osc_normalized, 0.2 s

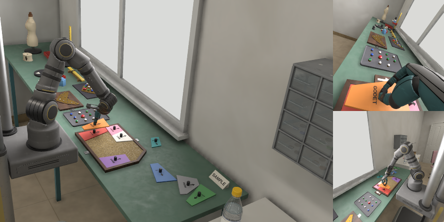R 351 129 849, -27 18 -95, 49 87 3, 3, tips 13 28 104, 13 50 105, 5 37 53. Base. Camera -314 -1393 1739, 53 73 -44, 83 -55 9

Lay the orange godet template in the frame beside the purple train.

[0.000, 0.002, 0.000, 0.000, 0.000, 0.000, 1.00, 0.000, 0.000, 0.000, 0.000, 0.000, 0.000, 0.000, 0.000, 0.000, 0.000, -0.330, 0.000]
